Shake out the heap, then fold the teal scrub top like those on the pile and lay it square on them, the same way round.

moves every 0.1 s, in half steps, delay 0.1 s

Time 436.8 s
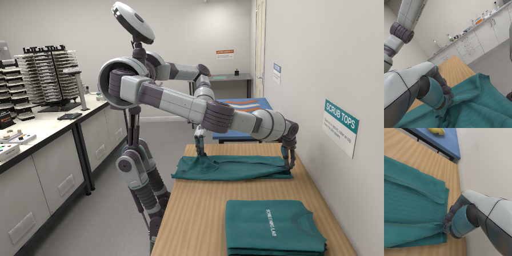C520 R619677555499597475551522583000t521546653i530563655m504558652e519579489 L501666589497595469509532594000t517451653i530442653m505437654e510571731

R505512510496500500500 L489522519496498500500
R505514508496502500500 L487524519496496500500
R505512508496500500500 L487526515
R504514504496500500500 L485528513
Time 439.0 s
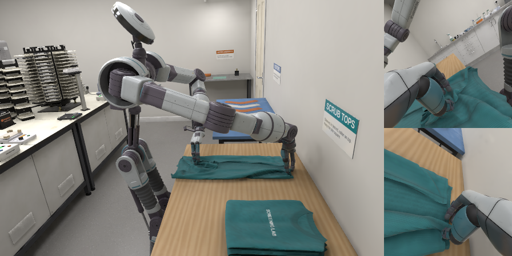C520 R621683558499596470552526582031t521532653i530583655m506583654e522582497 L495679596498594466507534594031t522468653i530417655m506416654e502580736

Li500501500m500501500
Rt500501500
Ri500499500
hold
hold
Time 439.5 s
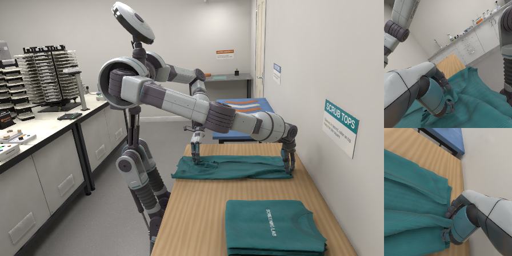C520 R621683558499596471552526582034t521531653i530585654m506586654e522582497 L495679596498594466507534594035t522470653i530415654m506415654e502580736

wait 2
R500488504 L501490508
R499474508 L503478514
R497456510502502500500 L507462522
R493450508504504500500e499468478 L510454529502498500500
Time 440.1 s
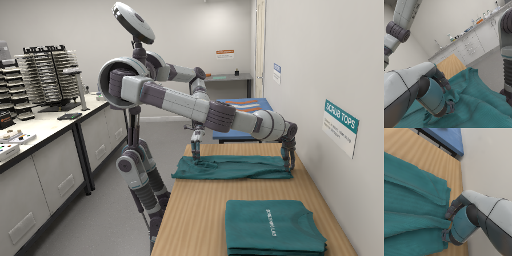C520 R621680559499596471552526582034t521531653i530585654m506586654e522581496 L495676597498594466507534594035t522470653i530415654m506415654e502577737

R488450499508508499500e491468459 L520450531506496500500
R483454489512512497500e481474447 L528452528508494501500
R479458483516512497500e472482438 L532454526508492501500
R479456481516512497500 L534454526508492501500
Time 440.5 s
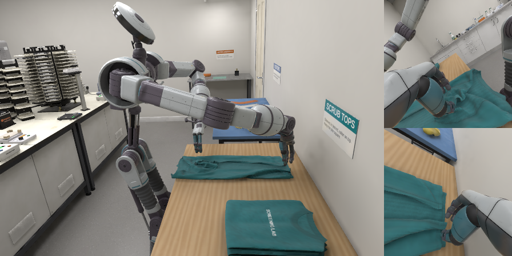C520 R618671559499597476557520580034t521531653i530585654m506586654e520575489 L500666604499595469504531595035t522470653i530415654m506415654e502564740

R479456483516512497500 L534454528508492501500
R479458485514514497500 L534456528508494501500
R485464487512512497500 L527462522508494501500e496444504
R489476491508508499500 L521472515506496500500e490470507
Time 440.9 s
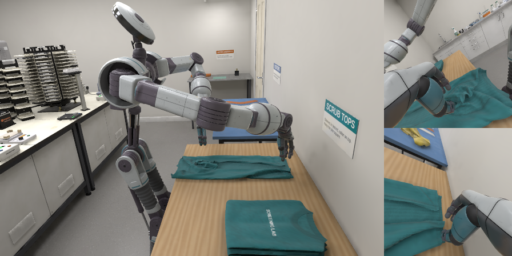C520 R614662556500599487564510576034t521531653i530585654m506586654e514572477 L506657610501596474499526596035t522470653i530415654m506415654e500551743

R494488496 L509486509e487494509
R498496500502500500500
hold
R500502500 L502502500
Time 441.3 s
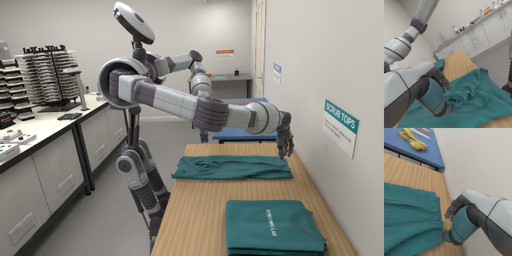C520 R613659556501599490566507575034t521531653i530585654m506586654e512571473 L508654611501597475497525597035t522470653i530415654m506415654e498547744

hold
hold
R498498498500504500500t500496500i500504500m500504500 L520500499502494500500t499504500i500496500m500496500e490518507
R498498496502508500500t500492500i500508500m500508500 L542500499504488500500t499507500i500493500m500493500e481536515
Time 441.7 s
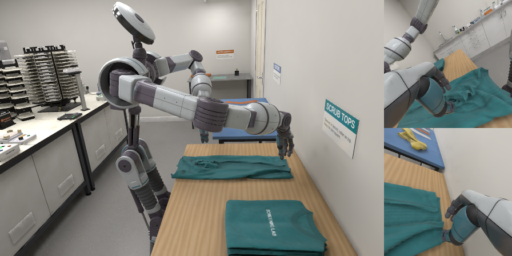C520 R613659555501599490566507575034t521531653i530585654m506586654e512571473 L509654611501597476497524597035t522470653i530415654m506415654e498546744

R498498494502512498500 L572498501504480500500t500507500i500493500m500492500e477548515
R497500492504514498500 L590498500504476502500t500505500m500495500e488542507
R497498490504514498500 L602498499504472502500e500532498
R497498488504514498500 L604498497506472500500e510522493
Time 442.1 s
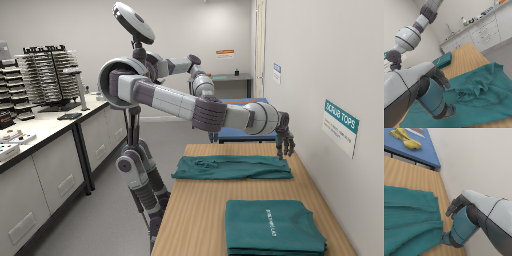C520 R613659554501600492572505569050t521523653i530593654m506593654e511570471 L523654611502598479483521596049t521477653i530407654m506407654e495554746

R497500490504516498500 L604498497506470498500e515520489
R497498492504516498500 L606496499506470498500e519520485
R497498492504516498500 L604496499504472500500
R497500492504516498500 L604498499504472500500
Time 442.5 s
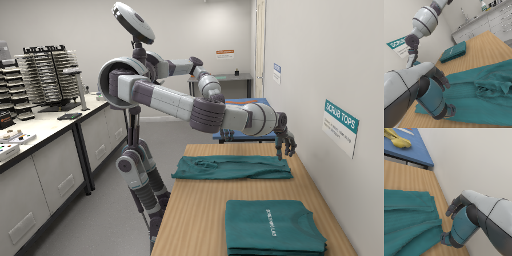C520 R612659552501600495579502561050t521523653i530593654m506593654e509570468 L545654611505599484464517592050t521477653i530407654m506407654e499558743

R499498490504516498500e491494489 L605498495506470500500
R499500492502516498500 L605502491506470500500
R502504494502516498500 L603508483506470500500
R504510496502516500500 L600516478504468502500e547528453
